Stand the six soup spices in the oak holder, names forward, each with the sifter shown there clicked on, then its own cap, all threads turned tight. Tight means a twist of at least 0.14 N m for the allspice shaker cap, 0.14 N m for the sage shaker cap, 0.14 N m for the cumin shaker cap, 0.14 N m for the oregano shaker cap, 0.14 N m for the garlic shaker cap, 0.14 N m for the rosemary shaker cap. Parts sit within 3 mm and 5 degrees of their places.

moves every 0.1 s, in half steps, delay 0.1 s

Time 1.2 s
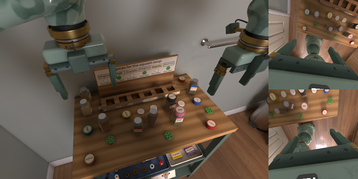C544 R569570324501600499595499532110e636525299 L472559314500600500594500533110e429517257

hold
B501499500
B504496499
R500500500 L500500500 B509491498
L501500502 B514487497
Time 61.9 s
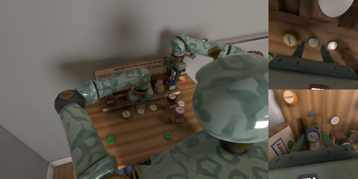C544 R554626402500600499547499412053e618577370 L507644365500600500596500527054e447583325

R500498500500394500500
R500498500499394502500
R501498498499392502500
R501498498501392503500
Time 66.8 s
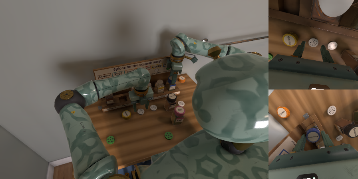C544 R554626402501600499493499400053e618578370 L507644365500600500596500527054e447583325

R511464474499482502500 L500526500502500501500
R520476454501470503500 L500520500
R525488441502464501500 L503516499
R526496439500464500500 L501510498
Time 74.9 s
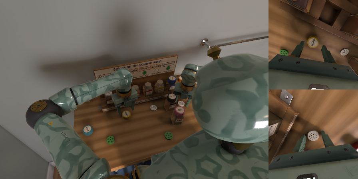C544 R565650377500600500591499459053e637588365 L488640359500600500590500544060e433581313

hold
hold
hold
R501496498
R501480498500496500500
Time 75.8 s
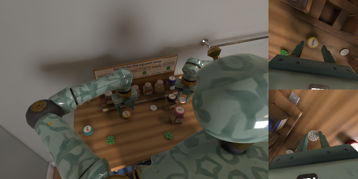C544 R565640377500600500595500468037e637584365 L488640359500600500590500544060e433581313

R473408516500466500500
R456420527501466498500
R444436538501464498500
R430462547500464500500
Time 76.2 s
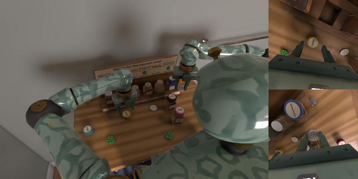C544 R558623382501600500600499492037e630572366 L488640359500600500590500544060e433581313

R422482553502464501500
R421496555502466501500
R425500550502468501500
R444506538502476501500
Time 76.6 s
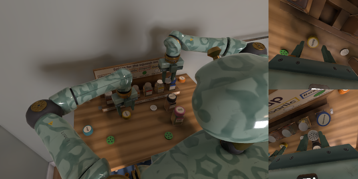C544 R542619393501600499598499518037e612567368 L488640359500600500590500544060e433581313

R466508524502484501500
R485508512
hold
hold
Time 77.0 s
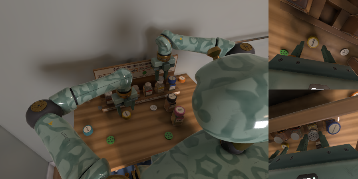C544 R536621397501600500596499527037e602568368 L488640359500600500590500544060e433581313

hold
R501512498
R500522500499498502500
R500524500
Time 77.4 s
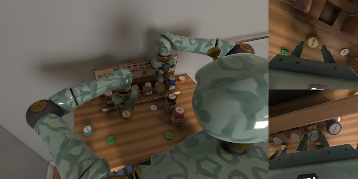C544 R536622397501600500596499527037e602568369 L488640359500600500590500544060e433581313

R501520498
R501520498
R500520500
R501522498
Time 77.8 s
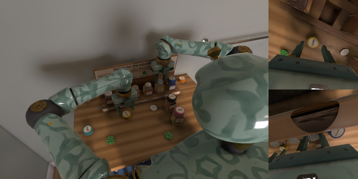C544 R536626397500600500596500528037e603571369 L488640358500600500590500544060e433581313

R501528498
R503530499
R501526498 L499500502
R501514498
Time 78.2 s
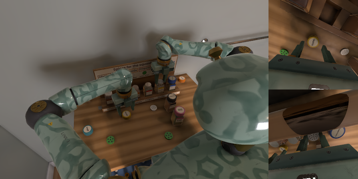C544 R536626397499600501596500528037e603571369 L488640358500600500590500544060e433581313

R501500498
R501490498
R501482498498500499500
R501482498
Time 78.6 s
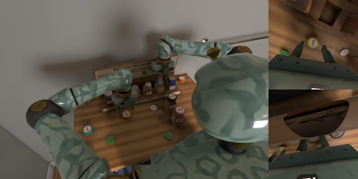C544 R536626397500600499596500528037e603571369 L488640359500600500590500544060e433581313

R501490498
hold
hold
R501506498
R501514498
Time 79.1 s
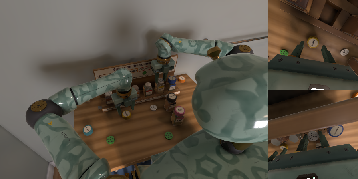C544 R536624397500600499596500528037e603570369 L488640359500600500590500544060e433581313

R501512498
R501504498500500500513
hold
hold
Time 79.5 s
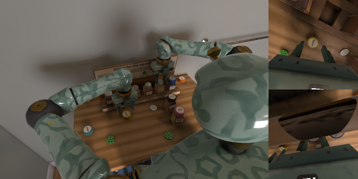C544 R536626397500600499596500528042e603571369 L488640359500600500590500544060e433581313

hold
R500496500 L500502500
R503478499500502500500 L501514498
R510458497500506500508 L501528498
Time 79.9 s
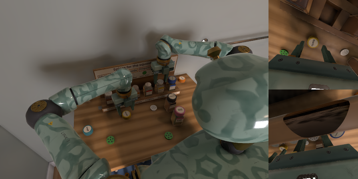C544 R536626397500600499596500528050e603571369 L488640359500600500590500544060e433581313

R539448492500514500500 L501532498
R570450487500522500500e570480493 L500528500502500501500
R597466483500526500500 L502520501
R607484480500526500500 L503512499500500500479
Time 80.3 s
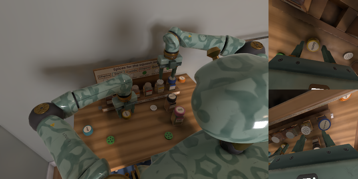C544 R545616396500600499599500517058e610566368 L487647359500600500590500544060e432585313

R611496480498526499500
R611498480498528499500
R611500480499528497500
R611500480499528497500
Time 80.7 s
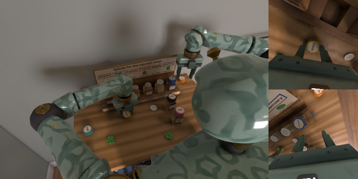C544 R568615392500600499600500497058e632566364 L488648359500600500590500544045e432586313

R609500481499526497500 L500500500500500500490
R604502482498526499500 L500498500500498500500
R577508487500520500500 L500480500500496500500
R546512491501512498500 L500456500502490501500
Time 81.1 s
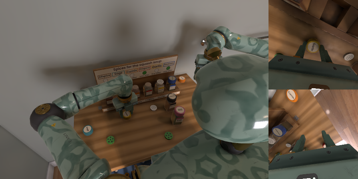C544 R590615388500600499598500479058e651569354 L488648359500600500589500545045e433586313

R519510494 L505428504502480501500
R507504498 L512410508500470500500
L524404517500464500500
L535410527500462500500
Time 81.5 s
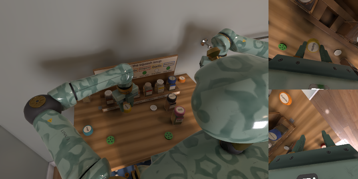C544 R593617388501600499597499476058e655571351 L489632360500600501581500559045e434576313

L550424539500464500500
L561438549500464500500
L569456556500464500500
L574470560501464498500e587480548
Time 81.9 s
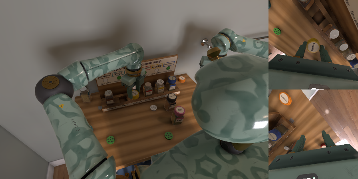C544 R594617388501600499597499476058e655571351 L500617369499600500562501578045e446563319

L579486564503464499500e590494545
L581496565503462499500
L581500565502462501500
L578500566502464501500
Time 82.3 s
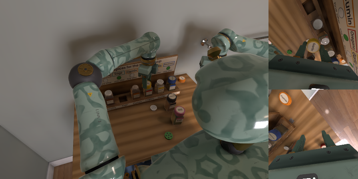C544 R594617388501600499597499476058e655571351 L516614383500600500539500592045e465560328

L579500564503464499500
L575502563503466499500
L557506548503474499500e606544512
L536510530502484501500e576546506
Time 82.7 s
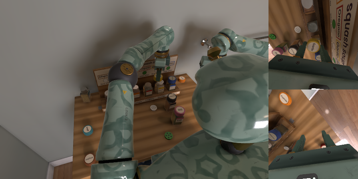C544 R594617388501600499597499476058e655570351 L532614396500600500514500599045e491564334

L514508514502492501500
hold
hold
hold
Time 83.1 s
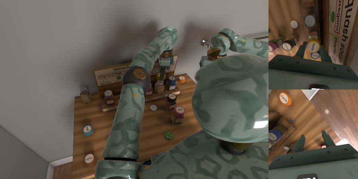C544 R594617388501600499597499476058e655571351 L535615399500600501509499600045e502570335

L498518499
L498534499498500499500
L499540497
L499536497
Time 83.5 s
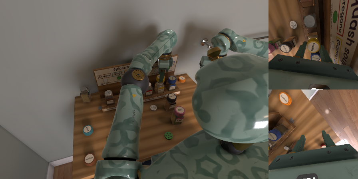C544 R594617388501600499597499476058e655571351 L535620399500600500509500600045e501571335

L501526498
L500518500501506498500
L501508498501544498500
L498506499500586500500
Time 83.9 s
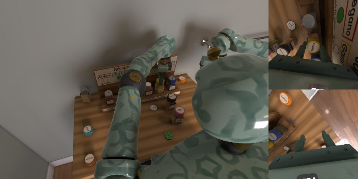C544 R594617388501600499597499476058e655571351 L535625398500600500514500599045e498574336

L500506500500608500500
L500506500500612500500
L500506500500612500500
L500504500501614498500e497510501
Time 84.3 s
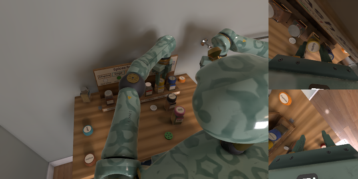C544 R594617388501600499597499476058e655571351 L535625398500600500578500563045e498577337

L500504500501614498500
L500506500501612498500
L503506499502612501500
L503506499502614501500
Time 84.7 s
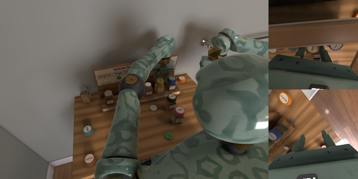C544 R594617388501600499597499476058e655570351 L535625398500600500599500488045e498579337

L503504499501614498500
L501504498501612498500
L501504498500612500500
L501504498500614500500
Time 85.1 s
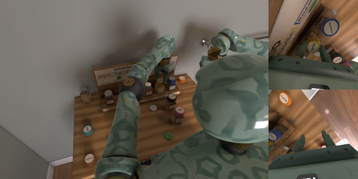C544 R594617388501600499597499476058e655570351 L535625399500600501560501420045e498582337

L501504498500614500500e502508501
L501504498500608500500
L501504498500582500500
L501504498500552500510
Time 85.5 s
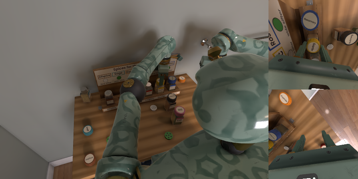C544 R594617388501600499597499476058e655570351 L535625398500600500488500401045e498583337

L501504498500524500508
hold
hold
L501498498500494500500
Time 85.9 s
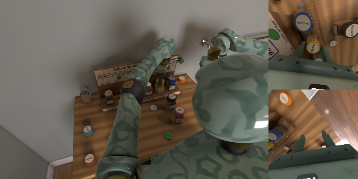C544 R594617388501600499597499476058e655570351 L535626398500600500472500404053e499585338

L501498498500454500500
L500498500500412500500
L498498499498388499500
L498498499498384499500
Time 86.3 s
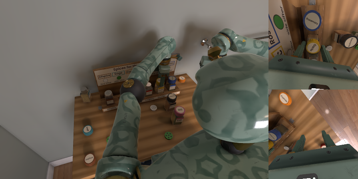C544 R594617388501600499597499476058e655570351 L535626398500600500513500401053e498584338

L498498499500384500500
L501498498500384500500
L501498498500384500500
L499498497498386499500e498482499
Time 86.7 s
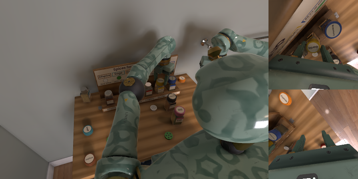C544 R594617388501600499597499476058e655570351 L535626398500600500583500444053e498582337

L499500497498386499500
L498498499500384500500
L501498498500384500500
L501498498500384500500
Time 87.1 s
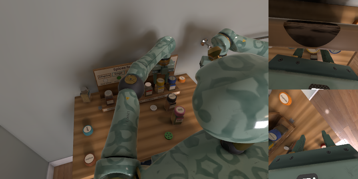C544 R594617388501600499597499476058e655570351 L535626398500600500597500523053e497579337

L501498498498384499500
L500498500498384499500
L500498500500386500500e501480496
L501498498500394500500
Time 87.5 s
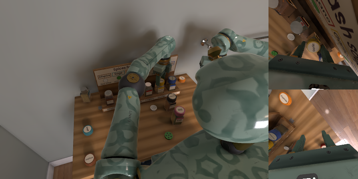C544 R594617388501600499597499476058e655570351 L535625399500600500548500588053e498576337

L499498497500430500500
hold
L500498500500496500500
hold
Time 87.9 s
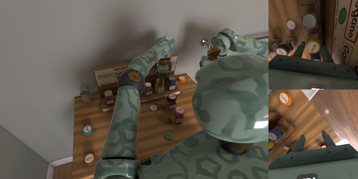C544 R594617388501600499597499476058e655571351 L535625398500600500509500600053e498574336

L501500498
hold
hold
L501498498500500500486
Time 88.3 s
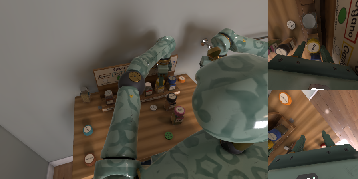C544 R594617388501600499597499476058e655571351 L535625398500600500509500600053e498574336

hold
hold
hold
L501498498500508500492
L501498498500546500500
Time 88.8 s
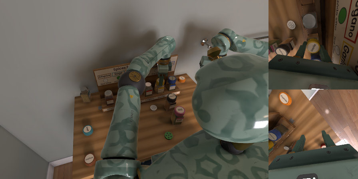C544 R594617388501600499597499476058e655571351 L535625398500600500509500600044e498574336

L501498498502588501500
L501498498502608501500
L501498498500612500500
L500500500500614500500
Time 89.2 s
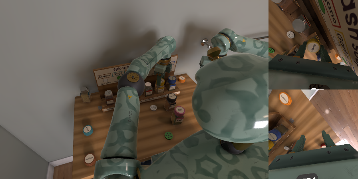C544 R594617388501600499597499476058e655571351 L535625398500600501557500582044e497576337

L500500500500614500500
L501498498500614500500
L501500498500614500500e496508499
L501500498500614500500
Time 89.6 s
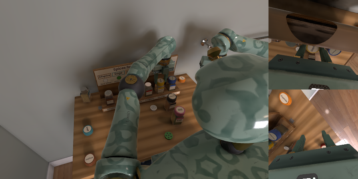C544 R594617388501600499597499476058e655571351 L535626398499600500599501514044e498579337

L501500498500614500500
L501500498500614500500
L501500498500614500500
L501500498500614500500
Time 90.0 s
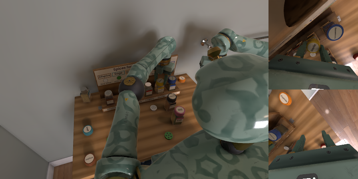C544 R594617388501600499597499476058e655571351 L535626398499600501578501437044e498581337

L501500498500614500500
L501500498498614499500
L501498498498608499500
L501498498500582500500
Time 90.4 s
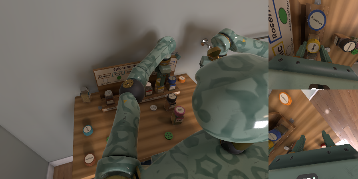C544 R594617388501600499597499476058e655571351 L535626399499600501507501400044e498584338

L501500496500550500510
L501498498500524500509
L501498498
hold
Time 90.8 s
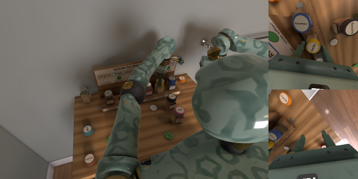C544 R594617388501600499597499476058e655571351 L535626398499600501465500406053e499586338

L499500497500492500500
L498498499500456500500e494488498
L500498500500418500500
L500498500501398498500
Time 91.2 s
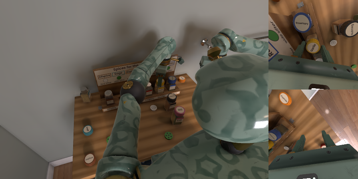C544 R594617388501600499597499476058e655571351 L535626398499600501476501403053e498585338

L501498498501394498500
L499498497498392499500
L501498498498394499500
L501498498500394500500
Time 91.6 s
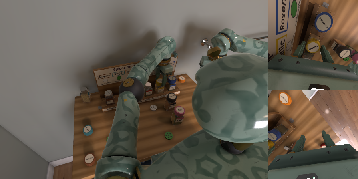C544 R593617388501600499597499476058e655571351 L535626398500600500549501413053e498582338

L498498499500394500500
L499500497500394500500
L501498498500394500500
L501498498500392500500e499482497
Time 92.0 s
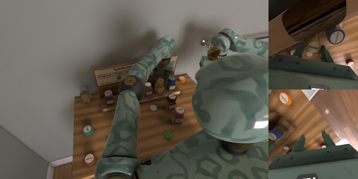C544 R594617388501600499597499476058e655571351 L535626398499600500596501471053e498580337

L501498498501392498500
L500498500501394498500
L501498498500394500500
L501498498500394500500
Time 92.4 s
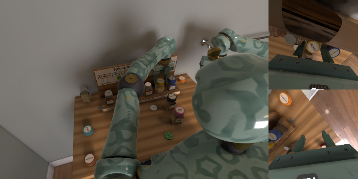C544 R594617388501600499597499476058e655571351 L535626398500600500589500546053e497577337

L501498498500394500500
L498500499500394500500
L500498500500400500500
L501498498500436500500
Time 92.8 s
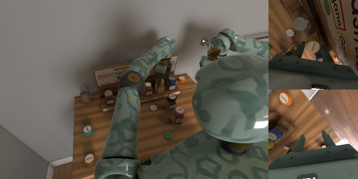C544 R594617388501600499597499476058e655571351 L535626398499600500532500595053e498575337

L501498498
hold
L500498500500500500486
hold
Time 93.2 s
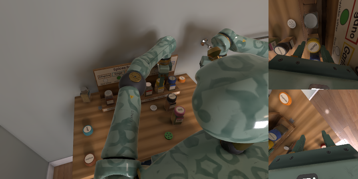C544 R594617388501600499597499476058e655571351 L535626398499600500504500600053e498575336

L501500498
hold
L501500498501508498500
L501500498500546500490
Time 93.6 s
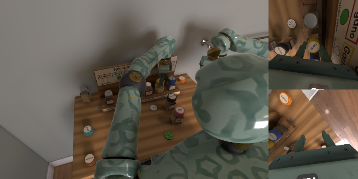C544 R594617388501600499597499476058e655571351 L535626398499600500504500600045e499575336

L501500498500588500500e496504499
L501500498500610500500
L501500498500614500500
L501500498500614500500
